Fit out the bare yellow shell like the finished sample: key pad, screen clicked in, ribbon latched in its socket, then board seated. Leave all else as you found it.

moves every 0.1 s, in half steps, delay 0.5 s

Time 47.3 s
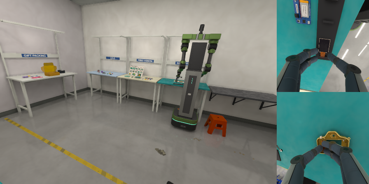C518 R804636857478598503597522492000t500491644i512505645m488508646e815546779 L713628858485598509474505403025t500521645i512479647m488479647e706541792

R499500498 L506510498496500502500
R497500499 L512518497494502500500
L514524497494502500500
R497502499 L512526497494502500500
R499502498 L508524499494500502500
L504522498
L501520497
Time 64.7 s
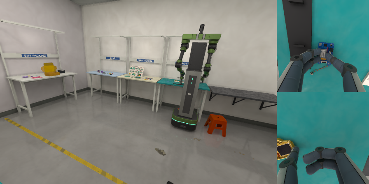C518 R840635849500600500595500469035t500427647i512478597m488478597e813546777 L740637866500600500527500596010t500514646i512488646m488488646e688537793

hold
R497500499 Lt500495500i500504501m500504501
R496500500 Li500504500m500505500
R489498500 Lt500495500i500505500m500505500
R486496502502502499500 Lt500494500i500506500m500507500
R482494503 Lt500499499i500501499m500504499
R482492503 Lt500492496i500507497m500508497
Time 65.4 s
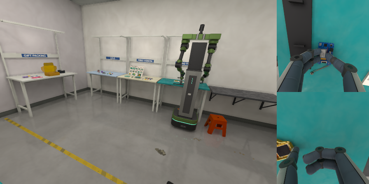C518 R840636849500600500595500469035t500427647i512478597m488478597e813546777 L740637866500600500527500596009t500514646i512488647m488488647e688537793

R481494501 Lt500484491i500513493m500513493
R479496502 Lt500478488i500517492m500518491
R477500503
R477502503
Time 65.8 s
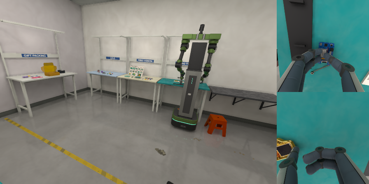C518 R838635849500600500595500469035t500427647i512478597m488478597e812546776 L740637866500600500527500596004t500510647i512490648m488490648e688537793

R477506503
R481508501
R484510502
R486510502
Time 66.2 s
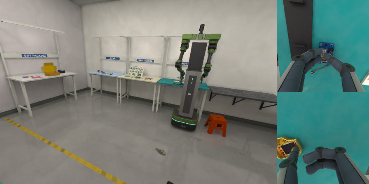C518 R834634849500600500595500469035t500427647i512478597m488478597e812546774 L740637866500600500527500596004t500510646i512490647m488490647e688537793

R488508503
R492506501
hold
R498502501
